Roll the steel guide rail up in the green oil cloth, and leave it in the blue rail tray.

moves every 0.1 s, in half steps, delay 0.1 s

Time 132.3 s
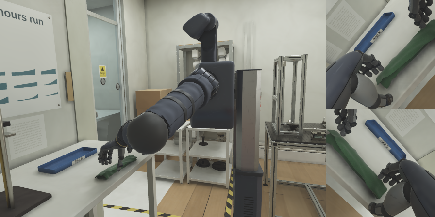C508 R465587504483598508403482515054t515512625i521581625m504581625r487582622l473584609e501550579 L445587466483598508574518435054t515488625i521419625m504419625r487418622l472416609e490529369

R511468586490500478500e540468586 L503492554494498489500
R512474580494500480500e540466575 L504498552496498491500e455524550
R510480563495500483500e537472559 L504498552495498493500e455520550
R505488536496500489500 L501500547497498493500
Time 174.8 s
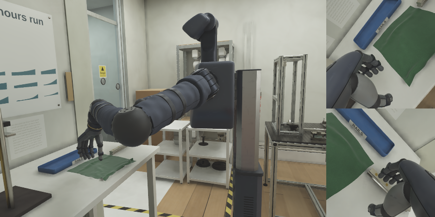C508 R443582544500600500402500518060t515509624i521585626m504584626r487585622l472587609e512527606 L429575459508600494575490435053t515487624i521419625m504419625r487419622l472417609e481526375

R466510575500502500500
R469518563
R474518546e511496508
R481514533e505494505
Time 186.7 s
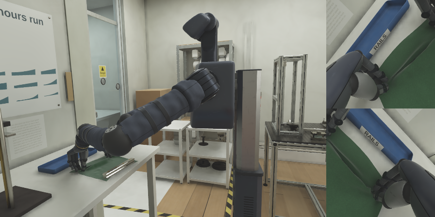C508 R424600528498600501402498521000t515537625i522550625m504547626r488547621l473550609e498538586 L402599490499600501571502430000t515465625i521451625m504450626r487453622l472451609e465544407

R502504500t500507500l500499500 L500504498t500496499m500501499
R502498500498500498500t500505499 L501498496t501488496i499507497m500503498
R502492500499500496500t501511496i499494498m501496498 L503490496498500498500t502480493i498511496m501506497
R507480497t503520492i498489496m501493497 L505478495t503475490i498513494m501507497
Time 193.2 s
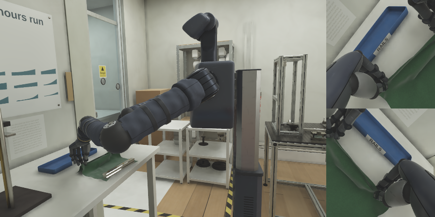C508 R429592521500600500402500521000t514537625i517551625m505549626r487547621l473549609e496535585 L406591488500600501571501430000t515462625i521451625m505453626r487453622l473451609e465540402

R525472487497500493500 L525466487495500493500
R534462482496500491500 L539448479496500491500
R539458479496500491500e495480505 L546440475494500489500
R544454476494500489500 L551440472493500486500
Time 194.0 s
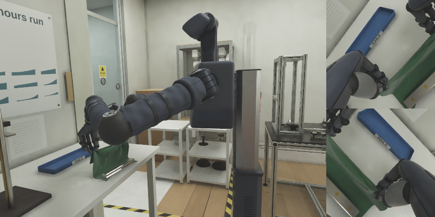C508 R445576512515599492404516521000t514538625i517551626m505549626r487547621l473549609e495531585 L425572477516598491570482431000t515462625i521451625m505453626r487453622l473451609e467531392

R562480468488500477500e495498493 L571482461488500477500
R560494467489500475500 L569494463486500477500
R555504470487498475500 L566504465486500477500e513488478
R551516472486500477500 L564516466489500475500m500506496e512488482
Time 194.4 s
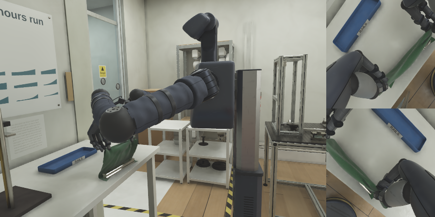C508 R459573505531594484408534519000t514538625i517551626m505549626r487547621l473549609e494531584 L441569468531593483566466433000t515462625i521451625m505453626r487453622l473451609e470527387

R548522475488500479500 L559522469488500477500e513500484
R544528476491500482500 L550534474489500482500e515510485
R539534479493500486500 L544544476493500486500e517510485
R532538484 L534552482
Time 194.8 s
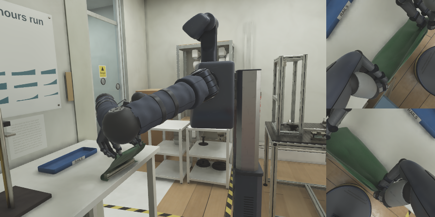C508 R469578499544587476414548516000t514538625i517551626m505549626r487547621l473549609e496537583 L453575462545586476560451437000t515462625i521451625m504453625r487453622l473451609e473527383

R525540489499500496500 L523554488498500498500
R518538489 L518550491
R514530493 L512538492
R507516497 L507520495
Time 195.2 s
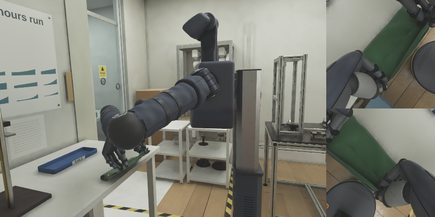C508 R474586496547585475415551515000t514538625i517551626m505549626r487547621l473549609e498542582 L459586459546585475559449437000t515462625i521451625m504453625r487453622l473451609e477530380

R504506499 L502506498
hold
hold
hold
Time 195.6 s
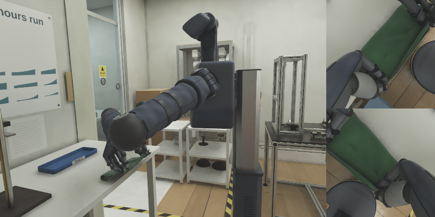C508 R475588496547585475415551515000t514538625i517551626m505549626r487547621l473549609e499543581 L459587459546585475559449437000t515462625i521451625m504453625r487453622l473451609e478531380

L500500500
Rt503521491i503486494m500496497r500503501l499502500 Lt502480492i499511495m501504497r500498500l499498500
Rt502506497i503498499m499508500r500509501l497512502 Lt501495497i500497500m500491500r500491501l497490502
Rt500486500i502519501m499523500r499525501l498524501 Lt500515500i500482502m500479502r498475501l498474501
Rt499476500i499523500m500526500r500527501l500525500 Lt500524500i500474500m500469501r500475500l501473500
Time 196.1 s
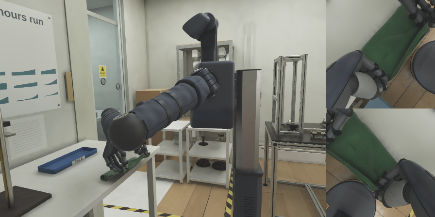C508 R475588496547585475415551515000t516539624i522553626m504554625r487553622l471557611e499543581 L459587459546585475559449437000t515461623i522448626m504448625r487447622l470444611e478531380

Rt500476501i499520500r501517499 Lt500523501i499480500m500479500r501484499
Rt500488500i499512499m500509500r501510499l502509499 Lt500512500i500487499r501490499l502491498
Rl501505499 Lt500504500m500498499
Rl501503499
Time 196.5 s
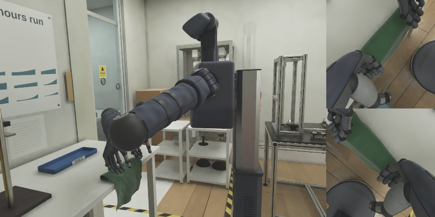C508 R475588496547585475415551515047t515515625i521577626m504578625r488577622l472579610e499543581 L459587459546585475559449437047t515485624i521423626m504423626r487423622l472420609e478531380

hold
Lt500499500
hold
hold
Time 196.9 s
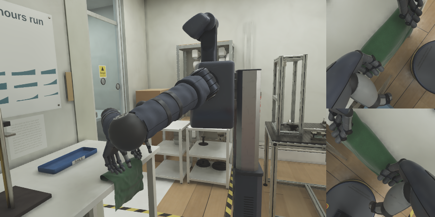C508 R475588496547585475415551515049t515515625i521578626m504578626r488579622l473581609e499543581 L459587459546585475559449437048t515485624i521421626m504422625r487421622l472419609e478531380

R500496500 L500496500
R500488500500500502500 L500488500502500500500
R498478502501500504500 L500478502503500505500
R495470503504500509500 L495470503504500509500
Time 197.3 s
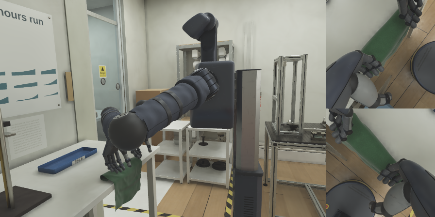C508 R475586496546585475415550515049t515515625i521578626m504578626r488579622l473581609e498543581 L459586459546585476559450437048t515484624i521421626m504422625r487421622l472419609e478530379

R489470506507500514500 L486470509507500514500
R475484513512500523500 L470484518512500521500
R463496519515500528500 L458496526515500528500
R459502520516500530500 L454502527516500530500
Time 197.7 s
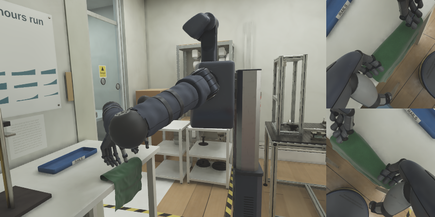C508 R471582498534592481409537518049t515515625i521578626m504578626r488579622l473581609e496539581 L454582462534592482565463434048t515484624i521421626m504422625r487421622l472419609e478528378

R461504521516500530500 L453502529516500530500
R461504521516500530500e490480498 L454504527516500530500
R463510519515500528500 L458510524516500530500
R471522514513500525500 L467524520513500525500
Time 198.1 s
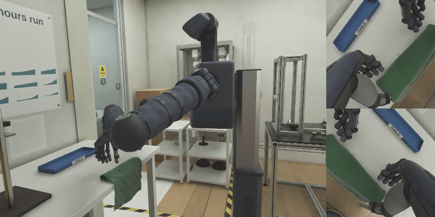C508 R462582503515598492404517521049t515515625i521578626m504578626r488579622l473581609e494535581 L444582468516598492570483431048t515484624i521421626m504422625r487421622l472419609e479531378

R479530512511500518500 L477530514511500518500
R486528507508500512500 L488530508508500512500
R493520505503500507500 L495520503503500507500
L498510502501500504500
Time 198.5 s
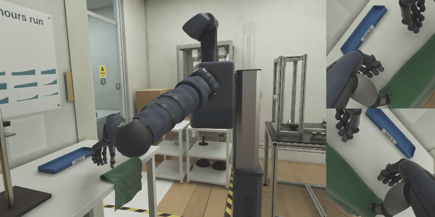C508 R456588506501600500402501521049t515515625i521578626m504578626r488579622l473581609e494536580 L438588471501600500571499430048t515484624i521421626m504422625r487421622l472419609e481534378

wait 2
R500500500
hold
R502502500t500504500i500496500m500496500r500496500l500497500 Lt500497500i500504500m500503500r500504500l500505500
R507516497t500506500i500494500m500494500r500495500l500495500 L505514497t500495500i500506500m500505500r500505500l500507500e500496498
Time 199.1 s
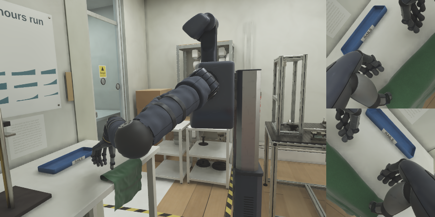C508 R456589506500600500402500521048t515515625i521578626m504578626r488579622l473581609e495537581 L438589471500600500571500430048t515484624i521422626m504422625r487421622l472419609e481535378

R511532494t500506500r500495500l500495500 L511532494t500495500i500506500m500505500r500505500l500506500
R509538494t500505500i500494500m500494500r500495500l500495500 L509540496t500496500i500506500m500505500r500505500l500506500
R505538497t500505500i500494500m500494500r500495500l500495500 L504538499t500496500i500506500m500505500r500505500l500506500
R500530500t500504500i500494500m500494500r500494500l500495500 L502530500t500496500i500507500m500505500r500505500l500505500
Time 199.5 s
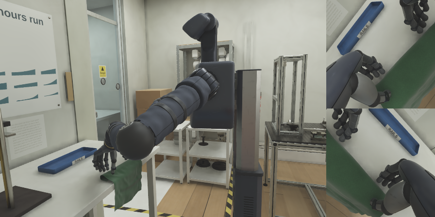C508 R458595505500600500402500521035t515521625i521572626m504572626r488573622l473575609e496540580 L439594471500600500571500430036t515479624i521429626m504428625r487427622l472427609e482536378

R500522500t500505500i500494500m500494500r500494500l500495500e501504496 L500522500t500496500i500507500m500505500r500505500l500505500
Rt500505500i500493500m500494500r500494500l500495500 L500512500t500495500i500507500m500505500r500505500l500505500
Rt500505500i500493500m500494500r500494500l500495500 Lt500495500i500508499m500505500r500505500l500505500
Rt500507499i501497499m500494499r500494500l500495500 Lt500494500i500509499m500505500r500505500l500505500
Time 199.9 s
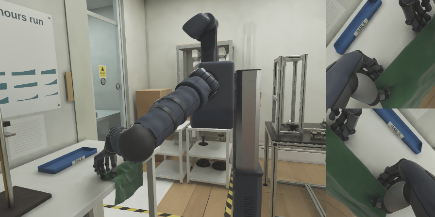C508 R458599505500600500402500521025t515525625i520567627m504563626r488564622l472567609e496542579 L439599471500600500571501430026t515476625i522435627m504435625r487435622l472435609e483538378

R502504500t500502499m500494499r500494500l500495500 Lt500498500i499505499m500505500r500505500l500505500
R502504500500500500500m500493499r500494500l500495500 Lm500505499r500506500l500505500
Rt499505499i500496499m500498499l500495500 Lm500506499r500506500l501505500
Rt500520495i499490497m501496497 Lm500506500r500506500l501505500
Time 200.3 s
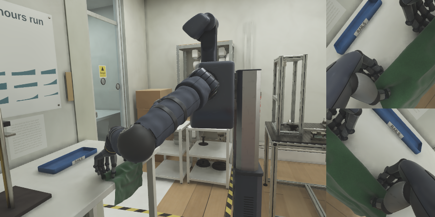C508 R458599505500600500402500522024t516523625i521565626m503559626r488557622l472561609e496542579 L439599471500600500571501430024t515477625i521436627m504440626r487442622l472441609e483538378

Rt502535488i499482494m501492496 Lr500506500l500505500
Rt504545479i499476490m501488494 Lt500488498i500507498m500503499r500503500l500502500
Ri499476491 Lt501471492i500516495m500507496
Rr500496498 Lt503457483i499523491m501511494
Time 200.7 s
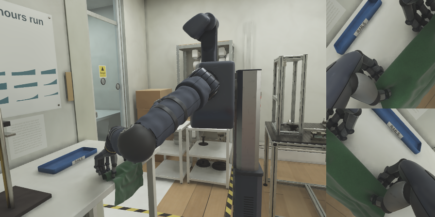C508 R458599505499600500402499522021t519528624i522566626m504562626r487557623l472558609e496542579 L439599471500600500571501430023t516477625i521437626m504442626r487447622l472446609e483538378

R498504500500500498500t501540481m501485494r501494497l500499500 Lt504453478i498527488m501513493
Rt500540481i499473490r501493497 Lm501515493r501507497l500501500
Rt500540481m501484494l500499500 Li497529488
Rm500484493l500499500 Lt499456479m501516493
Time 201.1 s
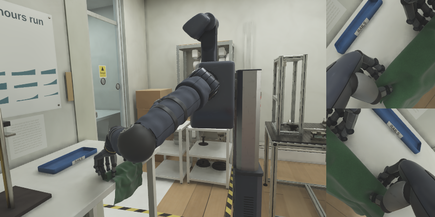C508 R458599505500600500402500522020t522530624i523567626m505562626r488554621l472557609e496542579 L439599470499600500572500430020t523473625i526436627m504441626r487448622l473446609e483538378

Rt499542480l500498500 Li494529488r502506498l500501500
Ri496472489m500484493 L502504502500502500500i496529488
Lt499454478i496529488m501516493l500501500
Rt499543479 Ll500501500
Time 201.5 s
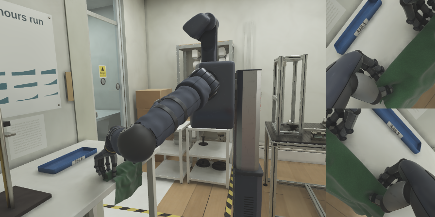C508 R458599505500600500402500522019t522529624i516564625m503561626r487553621l472555609e496542579 L439599471500600500571500430019t522473625i522437627m504442626r488449622l473447609e483537378

R498504500502500502500 L498504502i497530488l500501500
R491502502504500509500 L493502505505500507500l500501500
R484498507509500516500 L488498508511498518500t499453477i497530487m501516492l500501500
R477494512514500523500 L482494511515498526500m501517492r501507497l500501500
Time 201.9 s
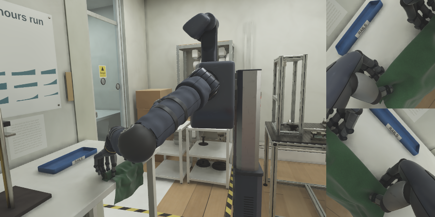C508 R457599505495600502402495521018t522530624i515564625m502561626r487554621l472555609e496542579 L438598471496600502571505430019t523474625i523438627m503442627r488448623l472449609e483538378

R475490513516500530500 L477492514516498530500l500501500
R473484513518500534500 L475488513518498534500i497531486l500501500
R475482513518500534500m502484493l500499500e487488485 L477484514518498534500t499452477
R477482514518500534500i505473490 L477482514518496534500l500501500
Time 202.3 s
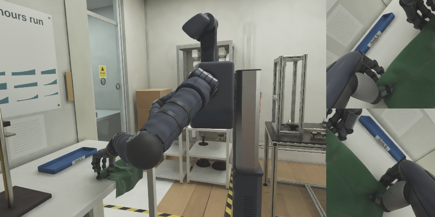C508 R451597509473595514406471518018t522530624i515565626m502562627r487554621l472555609e495541577 L432597474474596514568528432018t524474625i522438627m500443627r488449622l472450609e488541376

R475482513516500532500 L477480514518496534500
R473484513516500532500t498542479m502482492 L477480514518498534500i496531486m505516492l500501500
R471480512516498534500i498472489l500499500e498504489 L474480515518498534500t498450476
R467480514516496534500t498544478e505514495 L470478518519498535500
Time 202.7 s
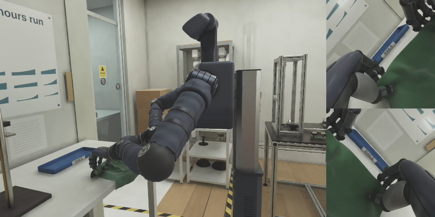C508 R444593512451584525416447512018t524529625i523564626m503560627r488551620l472554609e493540574 L426593477452584525559552438018t525475625i523440627m504444627r488451621l472451609e494550377

R462478517516498532500i498471488m502483492l500498500e512520502 L465476519519498535500i496530487
R455474521516498532500t500530483i501480492m501493497e515524507 L455474519516496532500t498466481m499506498e536568546
R446468526516498532500i500479491l500498500e518522514 L449468520514496529500e529568557
R441460527513498527500t499529483m500498500l500498500e517516518 L444460523513496527500t498471484i497523490e515560564
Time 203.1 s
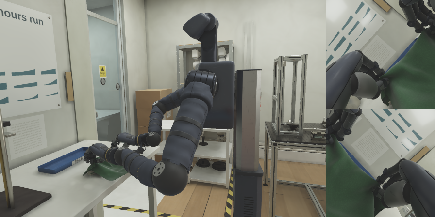C508 R434587516432566533431428503000t522545621i524556625m504544620r488550619l472552609e495544574 L417587482433566533545572447000t522457622i522445626m505459620r489455620l472451609e503563384

R439452526510498522500t499530483i496477490l500498500e507496518 L442452525512496523500t497476488i498521491m500499501r499499500e499546565
R441446529509498518500m500498500e495476515 L439444526509498518500t497477489i498521492e476526556
R439442526505498513500t500530482i497475489l500498500e489464516 L441442527507498514500t496480491i498519493m500499502e459506543
R439440526503498507500t501530482i499473488m501498500e489460516 L443440527504498509500t497486494i500516494m500498502r500499501
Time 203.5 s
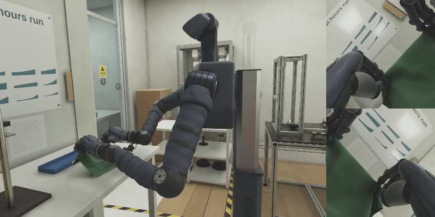C508 R421575522423552537443418497000t519548621i520558626m504542620r488550619l472550609e496543577 L404576487423553537534582454000t520457623i518445627m505459621r488454620l472451609e502573396

R443438527e489458516 L444438525t498485494r500499501
R445436528502500502500m500498499e491458516 L444434525t498482493i502517494m500499501
R448438524e491460513 L448438524t498478490i501519492m500501499r500501500
R457448520e492466509 L457446520t498475488i499522491m500502499
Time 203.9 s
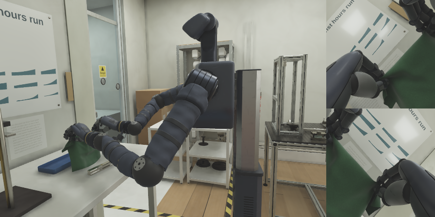C508 R408562528422550537445417495000t520548621i522558627m505540620r488550619l472549609e494534581 L391562493421550537532583455000t521458623i521445627m505457623r488453621l472451609e487566400

R468460516t501529482m500499500 L469460514t497476488
R484478509i497472487 L484478507t497480491i498519492
R495492503 L495492503t496484493i498517493m500499501
Ri497471487
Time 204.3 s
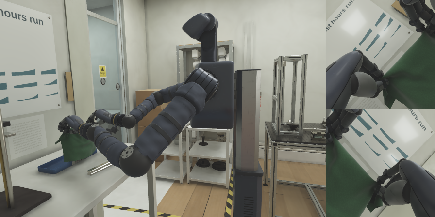C508 R402555531422550537445417495000t520549621i522559627m505539619r488550619l472549609e493529582 L386555496422550536532583455000t519457623i516445626m505459622r488454620l472451609e478559402

Li504517494
hold
Rt501529481
hold
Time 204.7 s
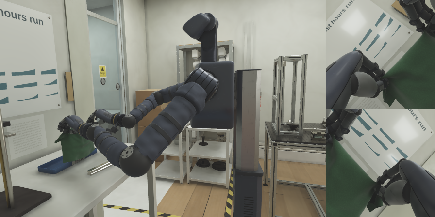C508 R402555531421550537445417495000t519549621i522559627m505539619r488550619l472549609e493529582 L386555496421550537532583455000t521457623i523445627m505458623r488454620l472451609e478559402

hold
hold
hold
hold
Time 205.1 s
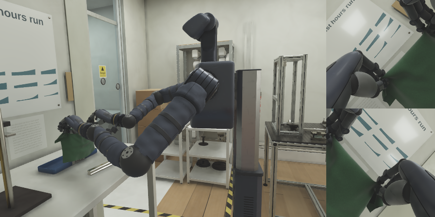C508 R402555531421550537445417495000t519549621i522559627m505539619r488550619l472549609e493529582 L386555496421550537532583455000t521457623i523445627m505458623r488454620l472451609e478559402

hold
hold
hold
hold
